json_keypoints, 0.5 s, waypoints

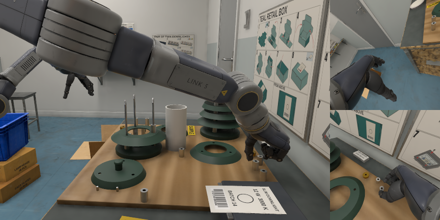R 615 -503 54, 20 36 -91, 87 -49 0, 16, tips 15 26 125, 15 69 126, 6 44 74, -10 40 66, -21 39 60. L 435 273 119, 0 0 -100, -100 0 0, 96, tips 15 12 123, 21 -106 124, 4 -106 125, -13 -107 122, -28 -104 102. Base. Camera 67 -813 321, 60 76 -25, 79 -62 0
{"right": {"points": [591.0, -545.8, 163.1, 599.2, -494.4, 53.5, 630.4, -511.8, 53.5], "thumb": [14.6, 25.6, 124.7], "index": [14.9, 68.7, 126.0], "middle": [6.2, 43.8, 73.9], "ring": [-9.7, 40.4, 66.0], "little": [-21.3, 39.5, 59.7]}, "left": {"points": [435.1, 272.6, 238.7, 376.8, 272.8, 118.8, 492.8, 272.8, 118.5], "thumb": [15.0, 12.0, 123.1], "index": [21.1, -105.7, 124.2], "middle": [4.0, -106.2, 125.3], "ring": [-12.6, -106.9, 121.5], "little": [-28.2, -104.4, 102.2]}, "base": [0.0, 0.0, 0.000]}

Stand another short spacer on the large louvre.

{"right": {"points": [591.3, -544.4, 141.0, 599.1, -493.0, 31.4, 630.3, -510.0, 31.4], "thumb": [15.0, 26.1, 124.5], "index": [14.2, 68.9, 125.9], "middle": [6.1, 43.9, 74.1], "ring": [-9.8, 39.7, 65.5], "little": [-21.1, 39.5, 59.8]}, "left": {"points": [435.4, 272.7, 238.9, 377.3, 272.7, 118.9, 493.3, 272.7, 118.8]}, "base": [0.1, 0.0, 0.000]}
